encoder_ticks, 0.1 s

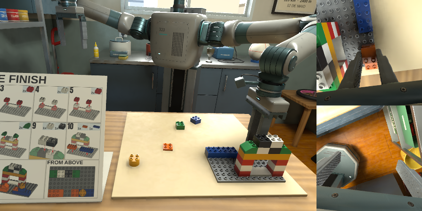R joints 126 63 -106 117 -68 97 -127, 484 -359 271, 0 0 -100, 0 -100 0, 128. L joints 108 64 -120 94 -83 76 -33, 586 492 60, 0 0 -100, -87 -50 0, 31. Torso joints 634. Base. Camera 1198 438 399, -83 -39 -39, -44 90 5
3487,2762,840,3375,1273,3157,603,128,3278,2779,681,3122,1103,2909,1671,31,634,0,0,2048

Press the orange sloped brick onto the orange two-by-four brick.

3487,2762,840,3375,1273,3157,603,128,3278,2780,680,3125,1098,2907,1675,19,634,0,0,2048
